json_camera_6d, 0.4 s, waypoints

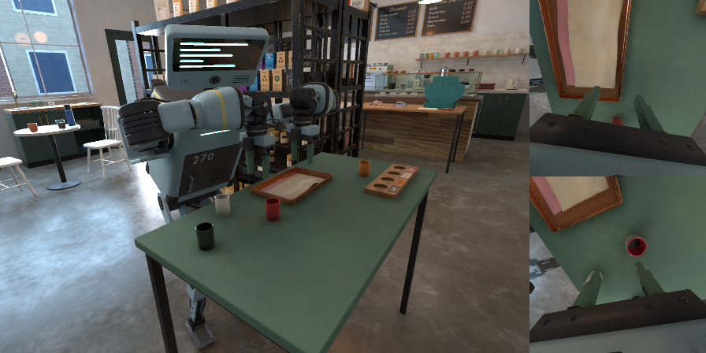R -21 -14 873, 2 94 34, 69 23 -68, 60. L 134 -64 994, 3 94 35, 68 23 -69, 60. Base. Camera 437, -3 -94 -34
{"right": {"position": [-0.021, -0.014, 0.873], "rotation": [0.719, -0.250, 0.649, 0.695, 0.226, -0.683], "gripper": 0.060}, "left": {"position": [0.134, -0.064, 0.994], "rotation": [0.731, -0.259, 0.631, 0.681, 0.232, -0.694], "gripper": 0.060}, "base": [0.000, 0.000, 0.000]}

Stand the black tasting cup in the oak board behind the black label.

{"right": {"position": [-0.022, -0.015, 0.873], "rotation": [0.719, -0.251, 0.649, 0.695, 0.225, -0.683], "gripper": 0.060}, "left": {"position": [0.133, -0.065, 0.994], "rotation": [0.731, -0.261, 0.631, 0.682, 0.231, -0.694], "gripper": 0.060}, "base": [-0.014, -0.014, -0.219]}
